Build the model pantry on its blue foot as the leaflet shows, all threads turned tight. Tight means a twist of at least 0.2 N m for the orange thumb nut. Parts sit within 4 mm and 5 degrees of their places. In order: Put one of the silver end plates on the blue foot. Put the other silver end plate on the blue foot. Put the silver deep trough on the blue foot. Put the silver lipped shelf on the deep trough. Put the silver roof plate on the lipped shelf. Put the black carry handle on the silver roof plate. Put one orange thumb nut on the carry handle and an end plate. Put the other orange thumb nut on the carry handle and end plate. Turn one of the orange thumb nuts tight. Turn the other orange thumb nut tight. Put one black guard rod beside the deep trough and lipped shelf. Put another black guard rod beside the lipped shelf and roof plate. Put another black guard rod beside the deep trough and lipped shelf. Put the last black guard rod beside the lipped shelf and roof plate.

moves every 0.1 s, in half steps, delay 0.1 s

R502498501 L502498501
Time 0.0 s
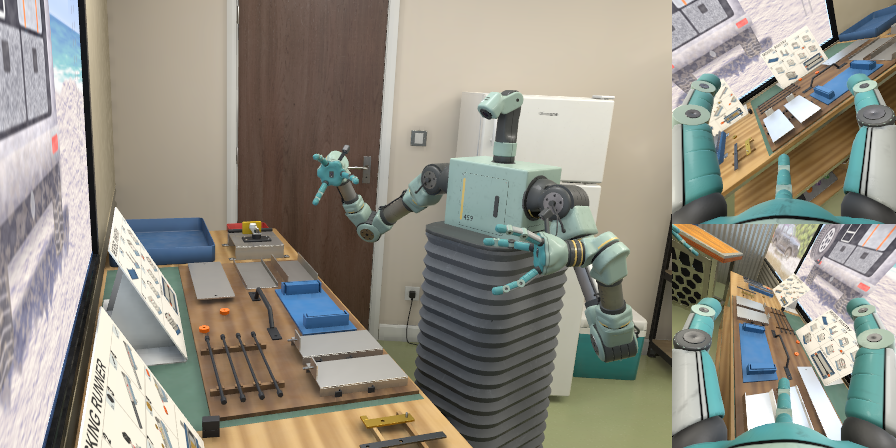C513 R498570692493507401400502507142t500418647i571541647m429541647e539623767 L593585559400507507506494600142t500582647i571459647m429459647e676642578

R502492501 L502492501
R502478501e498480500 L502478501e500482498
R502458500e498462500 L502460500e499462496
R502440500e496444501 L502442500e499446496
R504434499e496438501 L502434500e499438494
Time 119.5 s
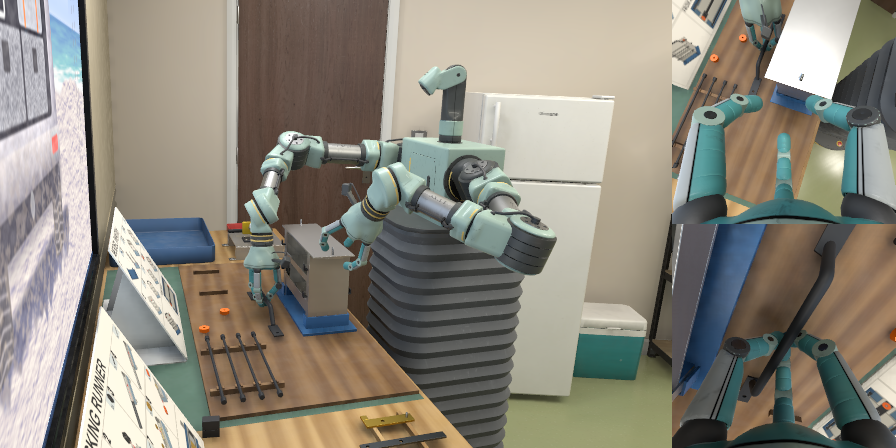C513 R458638611504599487405500469000t500493645i505502646m495502645e471546679 L507590570460575552546467583056t500536646i531482646m469482647e591565508

R503404503
R501396504
R501402504
R503418503
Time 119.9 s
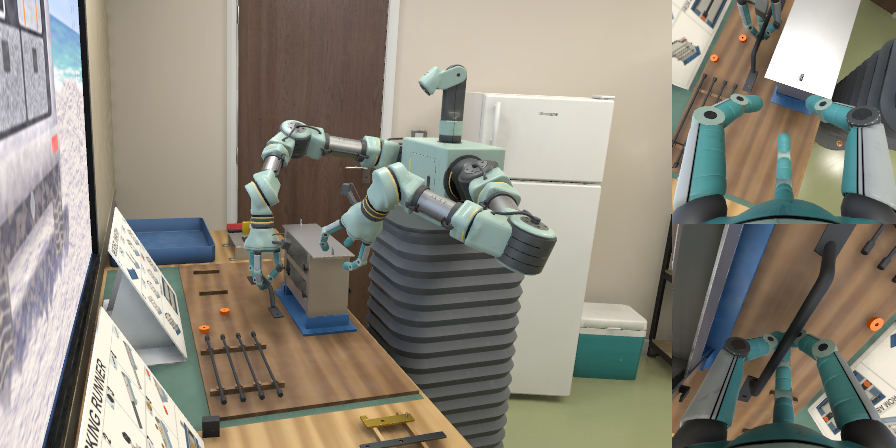C513 R458625611504599486405499469000t500493645i505502646m495502645e472537681 L507590570460575552546467583056t500536646i531482646m469482647e591565508

R503446503
hold
hold
hold
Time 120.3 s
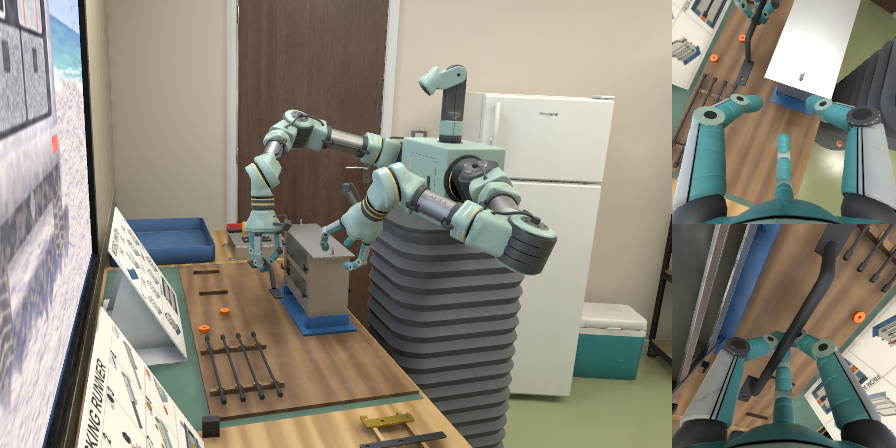C513 R458615611504599487405500469000t500493645i505502646m495502645e473531683 L507590570460575552546467583056t500536646i531482646m469482647e591565508

hold
R503470503e507480494
R505442503e510466500
R507404504e515446505
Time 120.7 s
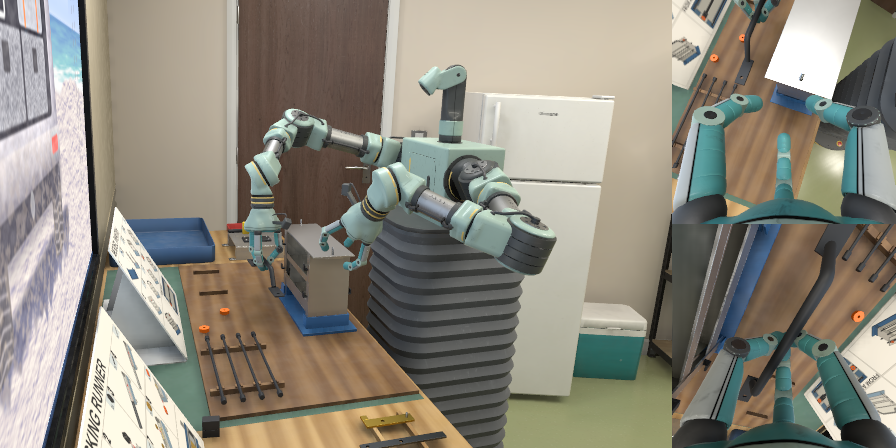C513 R458613611504599487405500469000t500493645i505502646m495502645e473530683 L507590570460575552546467583056t500536646i531482646m469482647e591565508

R512384505500502498500e518440508
R512368507
R518366508e520444516
R536374514500500498500e520444524
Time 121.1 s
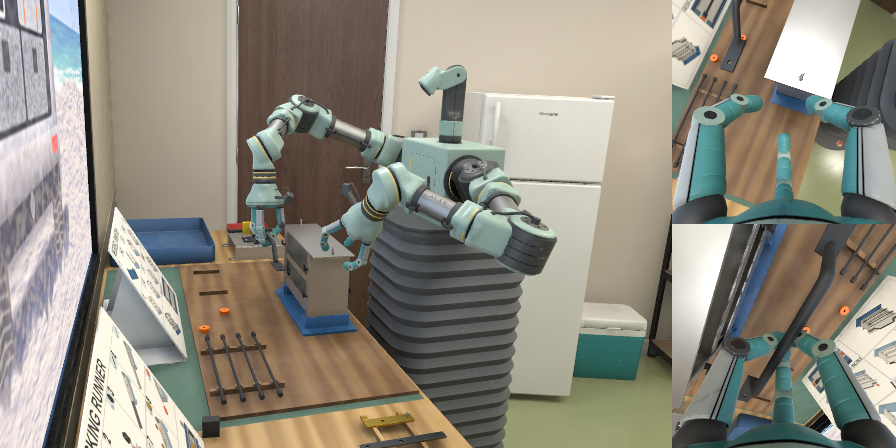C513 R459595611505599486405500470000t500493645i505502646m495502645e476520685 L507590570460575552546467583056t500536646i531482646m469482647e591565508

R561392522
R590424534500500498500
R613456541500502498500
R624482544
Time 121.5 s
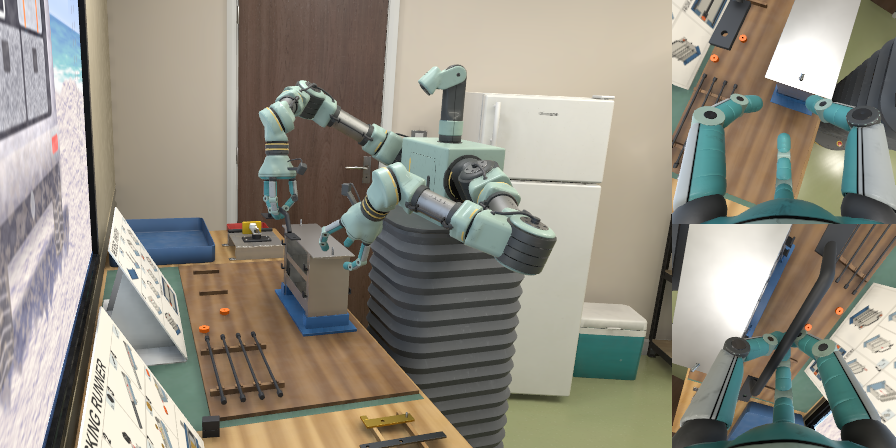C513 R469579614505599486405501470000t500493645i505502646m495502645e480510690 L507590570460575552546467583056t500536646i531482646m469482647e591565508

R621496543
R599508536
R570514526501500498500
R541514517
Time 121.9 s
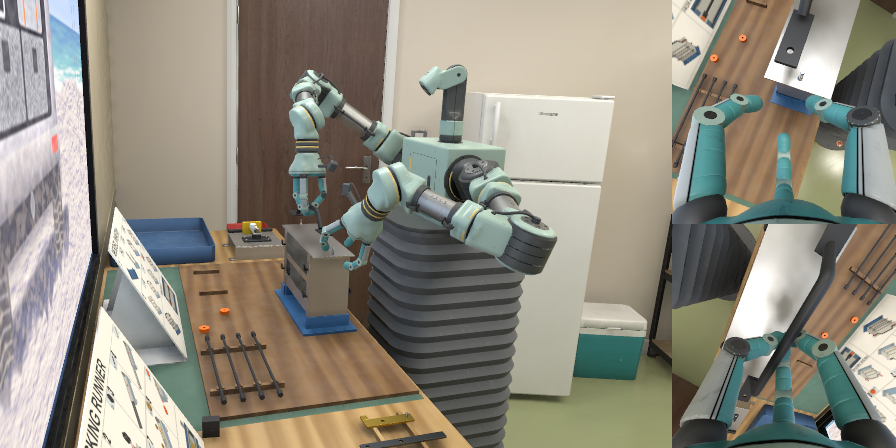C513 R487579620505599486404501470000t500493645i505502646m495502645e483502697 L507590570460575552546467583056t500536646i531482646m469482647e591565508

hold
R507502504500500498500
R503498503
hold
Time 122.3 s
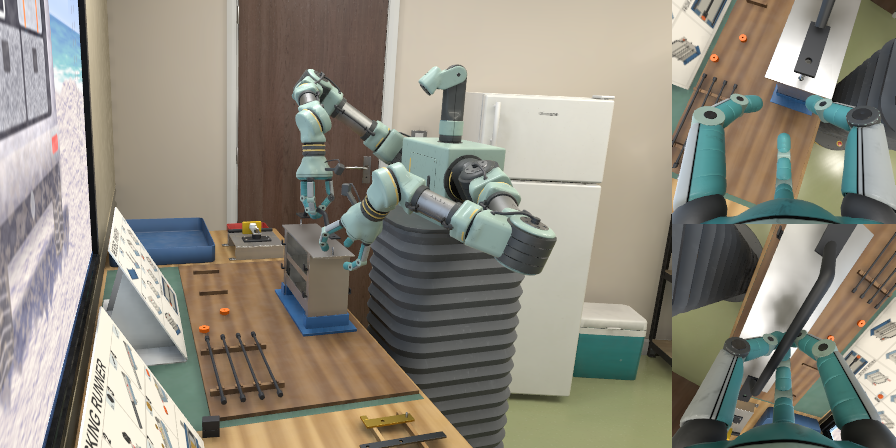C513 R490581621506599486404502471000t500493645i505502646m495502645e484502697 L507590570460575552546467583056t500536646i531482646m469482647e590565508

R503496503
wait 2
R503500503
R501504504500502502500
R501508504
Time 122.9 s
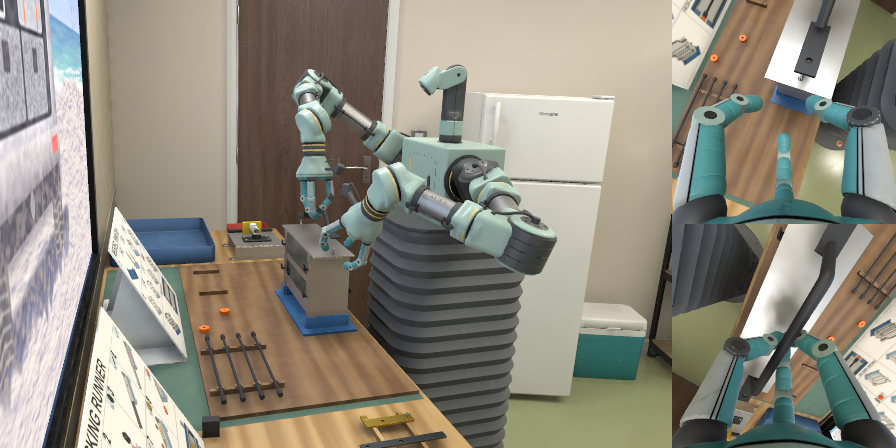C513 R490581621507599486404502470000t500493645i505502646m495502645e484502697 L507590570460575552546467583056t500536646i531482646m469482647e591565508

R501510504502502501500
R503508503
R503508503500500500500
R501506504
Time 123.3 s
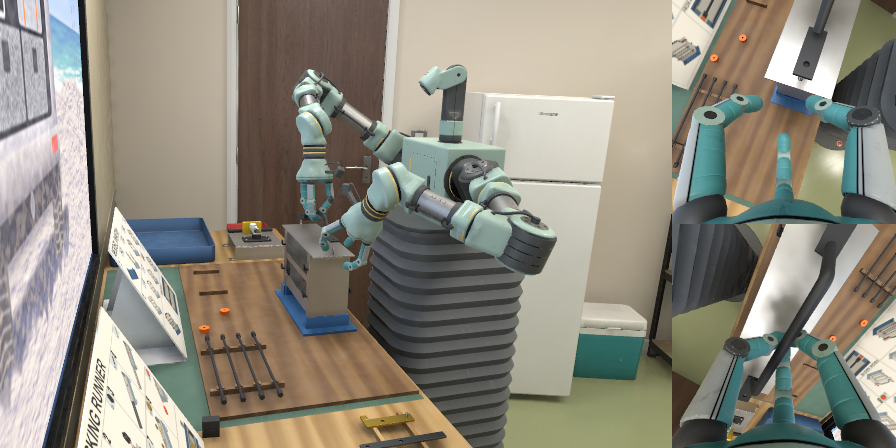C513 R490583622506599487404502471000t500493645i505502646m495502645e484502696 L507590570460575552546467583056t500536646i531482646m469482647e591565508

R501504504498500500500
R501504504
R501504504
R501504504
